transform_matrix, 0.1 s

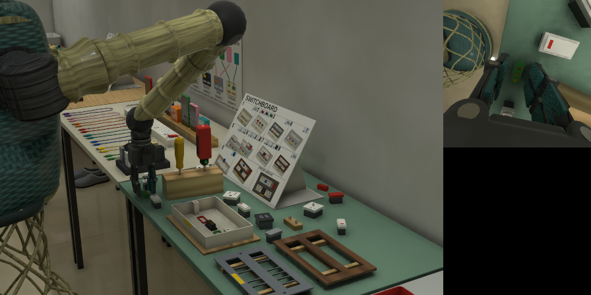R 524 103 32, 0 0 -100, 97 -22 0, 36. Base. Camera -431 -1473 789, 60 73 -32, 77 -64 -2
matrix: 0.222 0.975 -0.001 0.524 0.975 -0.222 0.000 0.103 -0.001 -0.001 -1.000 0.032; gripper: 0.036
base: 0.000 0.000 0.000

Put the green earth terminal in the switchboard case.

matrix: 0.222 0.975 -0.001 0.524 0.975 -0.222 0.000 0.101 0.000 -0.001 -1.000 0.026; gripper: 0.006
